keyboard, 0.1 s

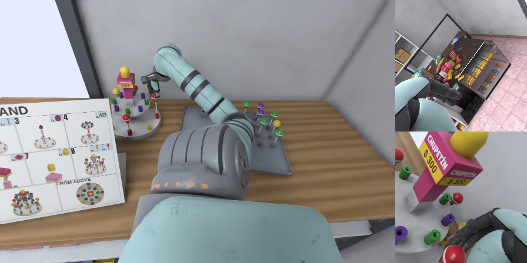R -125 428 626, -1 100 -3, -50 2 86, 20, tips 13 22 104, 21 54 105, 5 55 105. L -405 108 -339, -1 100 0, 100 1 -9, 81, tips 13 10 103, 18 -89 104, 3 -90 105. Base. Head -85 44. Camera 564, 6 69 72, 100 -9 0

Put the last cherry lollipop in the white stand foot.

R> f1 w1 x15
